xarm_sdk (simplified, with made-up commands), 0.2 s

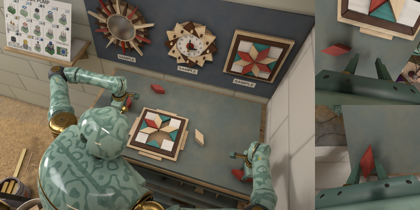R 548 -363 80, 0 1 -100, 79 62 0, 38. L 378 277 112, 0 0 -100, -90 -44 0, 47. Base. Camera -41 -374 1136, 45 42 -79, 70 -72 1
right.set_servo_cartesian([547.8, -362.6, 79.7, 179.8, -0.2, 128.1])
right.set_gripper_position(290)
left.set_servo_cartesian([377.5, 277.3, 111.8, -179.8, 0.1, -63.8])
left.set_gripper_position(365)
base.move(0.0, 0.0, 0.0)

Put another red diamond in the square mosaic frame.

right.set_servo_cartesian([545.6, -334.5, 113.0, 179.8, -0.1, 122.0])
right.set_gripper_position(214)
left.set_servo_cartesian([377.4, 277.4, 111.8, -179.8, 0.2, -63.8])
base.move(-0.1, 0.0, 0.0)
